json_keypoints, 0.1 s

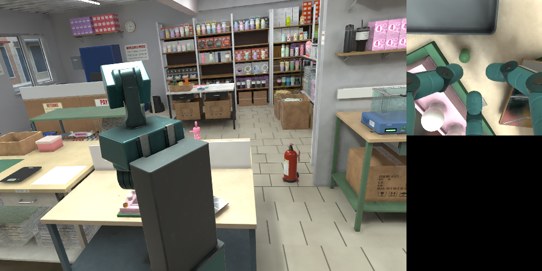R 406 -487 91, 0 0 -100, -93 38 0, 29, tips 0 -23 152, 20 12 153, -20 11 152. Base. Camera -606 381 827, 65 -67 -35, -74 -67 -9
{"arm": {"points": [405.7, -487.2, 211.3, 429.0, -496.6, 91.4, 383.2, -477.9, 91.3], "thumb": [0.0, -22.8, 152.5], "index": [20.2, 11.7, 152.8], "middle": [-19.9, 11.5, 152.5]}, "base": [0.0, 0.0, 0.000]}

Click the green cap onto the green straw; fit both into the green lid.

{"arm": {"points": [416.9, -484.8, 193.5, 439.9, -494.0, 73.5, 394.5, -475.5, 73.4], "thumb": [0.0, -22.6, 152.4], "index": [19.6, 11.6, 151.9], "middle": [-20.2, 11.5, 152.6]}}
